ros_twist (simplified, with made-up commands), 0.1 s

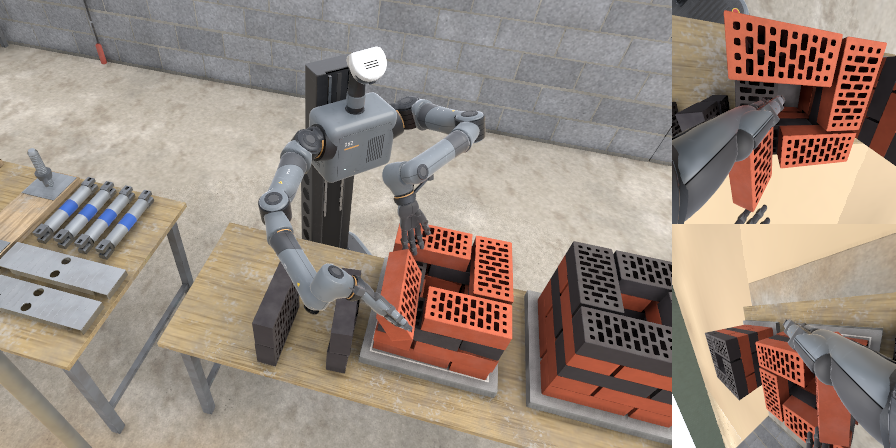R 721 -241 456, 8 99 7, 48 2 -88, 28, tips 58 103 74, 33 143 96, 6 153 101, -23 152 85. L 595 -64 435, 96 2 -28, 28 -10 96, 28, tips 58 -103 74, 33 -143 96, 6 -153 101, -22 -148 92. Base. Camera 1232 -804 1455, -58 37 -72, 50 87 5

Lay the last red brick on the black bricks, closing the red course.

right_twist: {linear: {x: 0.000, y: -0.022, z: -0.038}, angular: {x: 0.00, y: 0.00, z: 0.00}}
right_gripper: {position: 0.029}
right_thumb: {thumb_x: 0.000, thumb_y: 0.000, thumb_z: 0.000}
right_index: {index_x: 0.000, index_y: 0.000, index_z: 0.000}
right_middle: {middle_x: 0.000, middle_y: 0.000, middle_z: 0.000}
right_ring: {ring_x: 0.000, ring_y: 0.000, ring_z: 0.000}
left_twist: {linear: {x: -0.015, y: 0.002, z: -0.026}, angular: {x: 0.06, y: 0.02, z: -0.06}}
left_gripper: {position: 0.028}
left_thumb: {thumb_x: 0.000, thumb_y: 0.000, thumb_z: 0.000}
left_index: {index_x: 0.000, index_y: 0.000, index_z: 0.000}
left_middle: {middle_x: 0.000, middle_y: 0.000, middle_z: 0.000}
left_ring: {ring_x: 0.000, ring_y: 0.000, ring_z: 0.000}
cmd_vel: {linear: {x: 0.000, y: 0.000}, angular: {z: 0.00}}
